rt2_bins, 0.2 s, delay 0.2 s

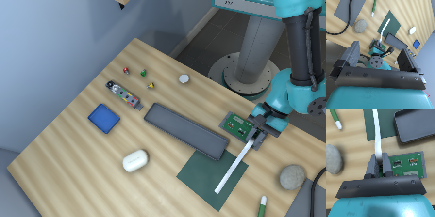R 649 107 749, 69 -15 -71, -20 -98 0, 12. L 640 226 1011, 50 -24 -83, 21 -90 39, 94. Camera 885 28 1394, -29 -32 -90, -46 87 -16

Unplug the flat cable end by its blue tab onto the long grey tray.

0 128 128 137 128 128 128 254 128 128 128 128 128 128 0
